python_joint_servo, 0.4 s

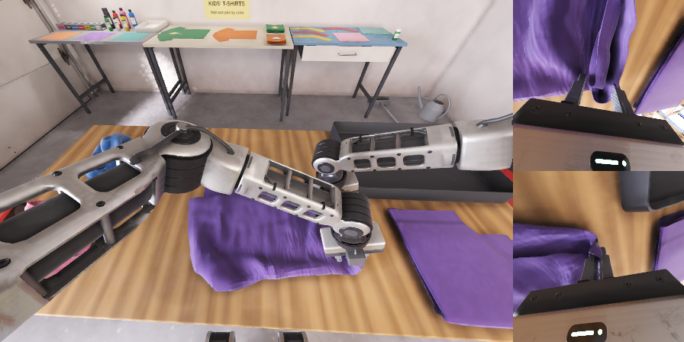R joints 84 35 -116 98 73 -82 -110, 420 -234 34, -1 -37 -93, -3 -93 37, 5. L joints 76 -18 -112 80 75 -51 102, 277 -229 37, -1 -35 -94, -3 -94 35, 45. Torso joints 448. Base. Head 0 48. Camera 119 0 520, 67 0 -74, 0 -100 0
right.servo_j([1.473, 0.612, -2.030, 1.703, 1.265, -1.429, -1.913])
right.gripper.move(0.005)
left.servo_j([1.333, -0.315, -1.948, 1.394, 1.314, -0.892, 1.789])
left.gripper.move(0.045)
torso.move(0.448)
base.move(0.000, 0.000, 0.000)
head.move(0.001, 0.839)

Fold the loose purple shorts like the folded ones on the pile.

right.servo_j([1.473, 0.611, -2.031, 1.702, 1.265, -1.429, -1.913])
right.gripper.move(0.004)
left.servo_j([1.359, -0.297, -1.866, 1.445, 1.319, -1.002, 1.792])
